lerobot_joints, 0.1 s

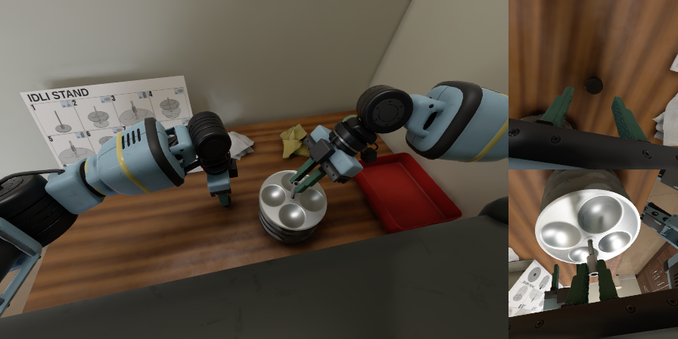R joints 93 63 -77 125 106 -64 -43, 371 -159 188, -9 58 -81, -99 -16 0, 14. L joints 88 15 -80 96 68 -96 -12, 446 15 89, 1 0 -100, 100 0 1, 58. Torso joints 457. Base. Camera 155 -14 564, 58 -12 -80, -20 -98 0
{"right_j1.pos": 93.2, "right_j2.pos": 63.1, "right_j3.pos": -77.5, "right_j4.pos": 125.5, "right_j5.pos": 105.8, "right_j6.pos": -64.0, "right_j7.pos": -43.3, "right_grip.pos": 13, "left_j1.pos": 87.9, "left_j2.pos": 15.0, "left_j3.pos": -79.5, "left_j4.pos": 96.1, "left_j5.pos": 68.4, "left_j6.pos": -96.1, "left_j7.pos": -12.1, "left_grip.pos": 53, "t1.pos": 456.6, "forward.pos": 0.0, "left.pos": 0.0, "turn_left.pos": 0.0}

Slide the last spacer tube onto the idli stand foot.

{"right_j1.pos": 92.6, "right_j2.pos": 63.0, "right_j3.pos": -77.7, "right_j4.pos": 125.3, "right_j5.pos": 105.3, "right_j6.pos": -63.6, "right_j7.pos": -43.6, "right_grip.pos": 0, "left_j1.pos": 87.9, "left_j2.pos": 15.0, "left_j3.pos": -79.5, "left_j4.pos": 96.1, "left_j5.pos": 68.4, "left_j6.pos": -96.1, "left_j7.pos": -12.1, "left_grip.pos": 53, "t1.pos": 456.6, "forward.pos": -0.2, "left.pos": 0.2, "turn_left.pos": 0.0}
